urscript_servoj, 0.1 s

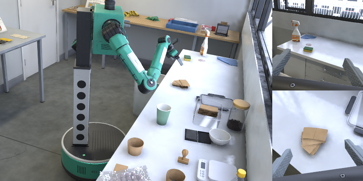R joints 38 26 -39 126 -153 97 36, 569 -105 230, 63 20 -75, 32 -95 1, 110. L joints -40 11 81 135 110 -56 132, 255 554 327, 100 -5 -7, -6 -100 -8, 110. Torso joints 735. Base. Camera -22 -2029 920, 14 89 -44, 99 -11 10
servoj([0.6579, 0.4549, -0.6883, 2.2027, -2.6717, 1.7014, 0.6272]) # right
rq_move(0) # right
servoj([-0.7053, 0.1913, 1.4063, 2.3625, 1.9120, -0.9811, 2.2984]) # left
rq_move(0) # left
set_torso([0.735])
set_base([0.000, 0.000, 0.0000])

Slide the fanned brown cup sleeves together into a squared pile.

servoj([0.6889, 0.4737, -0.7196, 2.1593, -2.6127, 1.6707, 0.5731]) # right
rq_move(7) # right
servoj([-0.7045, 0.1902, 1.4046, 2.3616, 1.9114, -0.9813, 2.2963]) # left
set_base([0.000, 0.000, 0.0001])
